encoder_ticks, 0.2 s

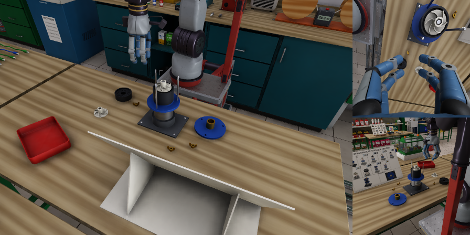R joints 8 -9 124 -1 65 -27, 637 -48 243, 1 -1 -100, 94 33 0, 32, tips 18 -24 146, 18 24 146, -18 24 146, -18 -24 146. Torso joints 329. Base. Camera 1255 375 611, -68 -30 -66, -43 90 3
2137,1944,3457,2042,2786,1742,32,18,-24,146,18,24,146,-18,24,146,-18,-24,146,329,0,0,2048

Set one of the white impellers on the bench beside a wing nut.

2020,1956,3424,2049,2812,1802,14,18,-19,145,18,16,144,-18,16,144,-18,-16,144,329,0,0,2048
